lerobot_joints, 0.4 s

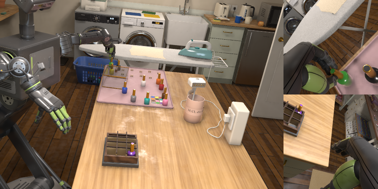R joints 141 86 -121 131 84 -73 39, 385 -311 1059, 1 0 -100, 99 15 1, 96, tips 15 -12 123, 21 106 124, 4 106 125, -13 107 122, -28 104 102. L joints 110 127 -98 69 47 -63 47, 18 861 919, 0 7 -100, 14 -99 -7, 7, tips 14 -36 124, 24 -60 125, 6 -56 124, -10 -40 65, -21 -39 58. Torso joints 397. Base. Camera 969 -1081 1626, -30 86 -41, 92 38 11
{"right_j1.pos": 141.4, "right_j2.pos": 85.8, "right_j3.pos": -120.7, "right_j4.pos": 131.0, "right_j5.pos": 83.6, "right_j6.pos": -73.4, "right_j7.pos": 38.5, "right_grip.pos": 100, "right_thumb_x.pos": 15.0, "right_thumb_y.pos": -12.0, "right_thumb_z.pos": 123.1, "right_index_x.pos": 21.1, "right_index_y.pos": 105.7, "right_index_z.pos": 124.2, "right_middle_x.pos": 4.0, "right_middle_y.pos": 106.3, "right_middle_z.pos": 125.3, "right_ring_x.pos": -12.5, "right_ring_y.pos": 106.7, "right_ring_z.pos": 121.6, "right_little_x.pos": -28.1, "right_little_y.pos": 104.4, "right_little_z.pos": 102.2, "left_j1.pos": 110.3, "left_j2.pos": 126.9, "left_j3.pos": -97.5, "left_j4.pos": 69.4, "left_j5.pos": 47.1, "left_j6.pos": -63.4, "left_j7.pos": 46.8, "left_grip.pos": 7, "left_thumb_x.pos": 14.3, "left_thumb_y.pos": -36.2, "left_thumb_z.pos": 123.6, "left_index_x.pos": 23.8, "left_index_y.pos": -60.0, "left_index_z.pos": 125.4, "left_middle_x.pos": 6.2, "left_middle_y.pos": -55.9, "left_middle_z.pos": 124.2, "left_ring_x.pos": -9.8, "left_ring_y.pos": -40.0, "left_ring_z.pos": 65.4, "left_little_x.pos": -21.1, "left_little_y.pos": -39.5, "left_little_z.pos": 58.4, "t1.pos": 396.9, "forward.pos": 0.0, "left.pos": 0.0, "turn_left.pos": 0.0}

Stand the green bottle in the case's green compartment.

{"right_j1.pos": 141.4, "right_j2.pos": 85.8, "right_j3.pos": -120.7, "right_j4.pos": 131.0, "right_j5.pos": 83.6, "right_j6.pos": -73.4, "right_j7.pos": 38.5, "right_grip.pos": 100, "right_thumb_x.pos": 14.9, "right_thumb_y.pos": -12.0, "right_thumb_z.pos": 123.1, "right_index_x.pos": 21.1, "right_index_y.pos": 105.6, "right_index_z.pos": 124.3, "right_middle_x.pos": 3.9, "right_middle_y.pos": 106.3, "right_middle_z.pos": 125.3, "right_ring_x.pos": -12.6, "right_ring_y.pos": 106.7, "right_ring_z.pos": 121.6, "right_little_x.pos": -28.2, "right_little_y.pos": 104.3, "right_little_z.pos": 102.2, "left_j1.pos": 109.3, "left_j2.pos": 126.6, "left_j3.pos": -95.7, "left_j4.pos": 69.8, "left_j5.pos": 47.5, "left_j6.pos": -64.7, "left_j7.pos": 46.4, "left_grip.pos": 0, "left_thumb_x.pos": 17.7, "left_thumb_y.pos": -52.5, "left_thumb_z.pos": 118.6, "left_index_x.pos": 21.4, "left_index_y.pos": -47.4, "left_index_z.pos": 121.6, "left_middle_x.pos": 5.5, "left_middle_y.pos": -49.1, "left_middle_z.pos": 121.4, "left_ring_x.pos": -9.8, "left_ring_y.pos": -40.0, "left_ring_z.pos": 61.0, "left_little_x.pos": -21.0, "left_little_y.pos": -39.5, "left_little_z.pos": 55.1, "t1.pos": 396.9, "forward.pos": -0.2, "left.pos": 0.1, "turn_left.pos": 0.0}
